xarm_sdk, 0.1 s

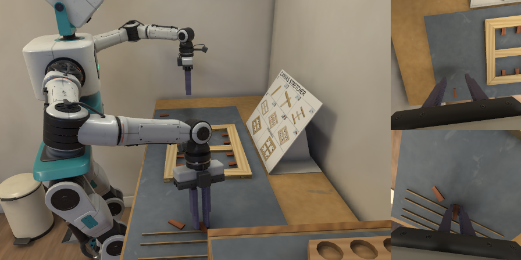R 356 -577 30, -5 -22 -97, 100 6 -6, 19. L 540 160 153, 0 0 -100, -23 -97 0, 58. Base. Camera 178 -1150 613, 26 86 -45, 95 -30 -3
right.set_servo_cartesian([356.3, -576.6, 29.5, -176.3, 12.4, 94.3])
right.set_gripper_position(124)
left.set_servo_cartesian([539.7, 159.9, 153.0, 179.9, -0.1, -13.5])
left.set_gripper_position(386)
base.move(0.0, 0.0, 0.0)

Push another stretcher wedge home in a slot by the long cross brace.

right.set_servo_cartesian([357.8, -572.7, 40.5, -176.3, 12.4, 94.3])
right.set_gripper_position(100)
base.move(0.1, 0.0, 0.0)
